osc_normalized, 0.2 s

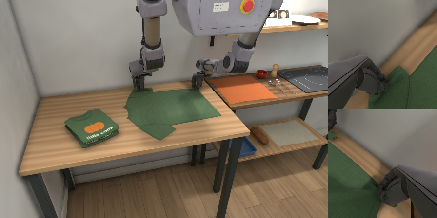R 491 -156 16, 1 11 -99, 99 13 2, 0, tips 17 45 121, 22 59 125, 5 59 125, -11 53 122, -30 55 109. L 562 181 18, 2 -2 -100, -97 26 -2, 0, tips 14 -39 126, 21 -52 126, 5 -51 126, -11 -47 122, -28 -48 110. Base. Camera -794 405 756, 81 -22 -55, -26 -97 1

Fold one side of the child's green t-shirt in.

[0.003, -0.005, 0.028, 0.007, -0.003, 0.000, 1.00, 0.000, 0.009, -0.004, 0.000, 0.000, 0.000, 0.000, 0.000, 0.000, 0.000, 0.000, 0.000, 0.000, 0.000, 0.000, -0.004, 0.000, 0.062, -0.019, -0.006, 0.014, 1.00, 0.000, 0.000, 0.000, 0.000, 0.000, 0.000, 0.000, 0.000, 0.000, 0.000, 0.000, 0.000, 0.000, 0.000, 0.000, 0.000, 0.000, 0.000]
